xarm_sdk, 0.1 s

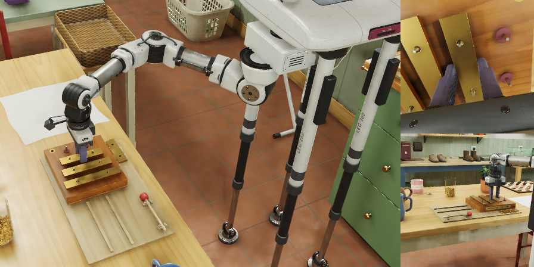R 805 -94 62, 1 0 -100, 1 -100 0, 30. Camera 1137 1140 1182, -41 -66 -63, -88 47 7
arm.set_servo_cartesian([805.4, -94.1, 62.2, 179.8, -0.5, 0.3])
arm.set_gripper_position(228)

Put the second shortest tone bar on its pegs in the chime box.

arm.set_servo_cartesian([805.4, -94.0, 63.0, 179.8, -0.6, 0.3])
arm.set_gripper_position(347)
